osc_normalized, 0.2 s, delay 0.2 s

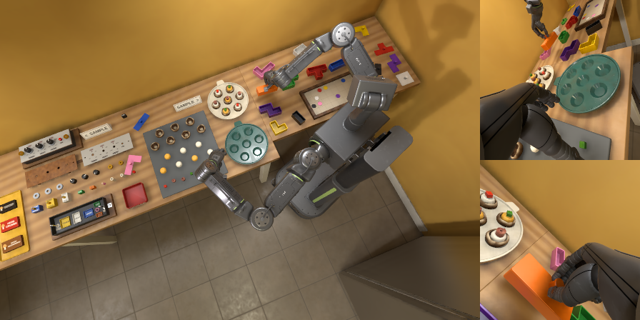R 514 7 958, 0 0 -100, 95 -30 0, 8, tips 12 29 105, 17 49 105, 4 49 105, -7 27 56, -16 28 53. L 352 471 972, 0 0 -100, -50 87 0, 81, tips 13 10 103, 18 -89 104, 3 -90 105, -11 -90 102, -24 -88 86. Base. Camera -2 586 2175, 24 -15 -96, -66 -75 -5

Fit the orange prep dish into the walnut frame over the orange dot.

[-0.076, -0.228, 0.004, 0.000, -0.002, 0.230, 1.00, 0.000, 0.000, 0.000, 0.000, 0.000, 0.000, 0.000, 0.000, 0.000, 0.000, 0.000, 0.000, 0.000, 0.000, 0.000, 0.000, 0.000, 0.000, 0.000, 0.000, 0.000, -1.00, 0.000, 0.000, 0.000, 0.000, 0.000, 0.000, 0.000, 0.000, 0.000, 0.000, 0.000, 0.000, 0.000, 0.000, 0.000, 0.000, 0.000, 0.000]
